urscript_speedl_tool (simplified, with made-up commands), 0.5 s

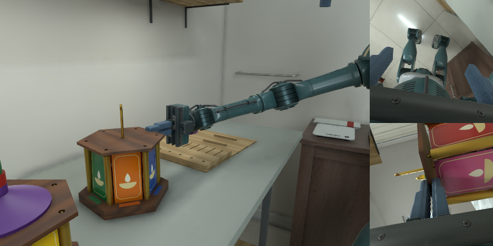R -84 200 662, -68 -1 -74, -1 100 -1, 5. L 301 -106 570, 0 100 0, 3 0 100, 110. Base. Camera 345, 0 26 97, 100 -1 0

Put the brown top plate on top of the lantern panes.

right: speedl(in_tool([0.000, 0.008, 0.000, -0.01, -0.02, 0.00]), a=5)
right: rq_move(255)
left: speedl(in_tool([0.000, 0.000, 0.000, 0.00, 0.00, 0.00]), a=5)
left: rq_move(0)
set_base([0.000, 0.000, 0.000])
